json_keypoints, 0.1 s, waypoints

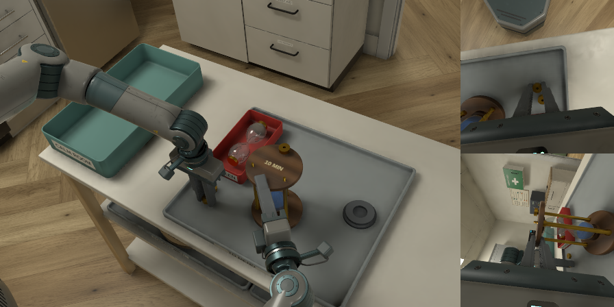R 611 166 184, 37 93 0, -1 0 -100, 10. L 530 316 23, 0 0 -100, -41 91 0, 23. Base. Camera 309 -376 1015, 27 60 -76, 84 -52 -11
{"right": {"points": [567.6, 54.5, 183.6, 611.5, 166.2, 198.8, 611.3, 166.3, 168.4]}, "left": {"points": [529.3, 315.7, 142.8, 521.0, 335.7, 22.8, 538.6, 296.2, 22.8]}, "base": [0.0, 0.0, 0.000]}

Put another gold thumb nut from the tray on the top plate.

{"right": {"points": [569.2, 54.3, 183.1, 612.0, 166.5, 193.2, 612.1, 166.5, 173.2]}, "left": {"points": [529.1, 315.9, 209.5, 519.9, 331.1, 89.5, 539.2, 301.1, 89.5]}, "base": [0.4, -0.3, 0.000]}
